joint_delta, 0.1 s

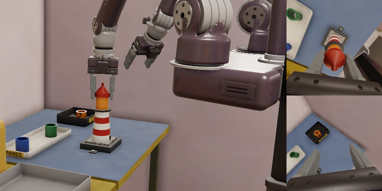R joints -8 4 54 100 57 -24 151, 490 -207 257, 59 -26 -76, -41 -91 0, 78. L joints -24 41 29 72 0 37 149, 484 0 175, 1 -1 -100, -82 -57 0, 49. Torso joints 846. Base. Camera -335 1033 467, 53 -82 -21, -84 -55 5

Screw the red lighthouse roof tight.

R500499500500499500500500 L497500500500492500244490
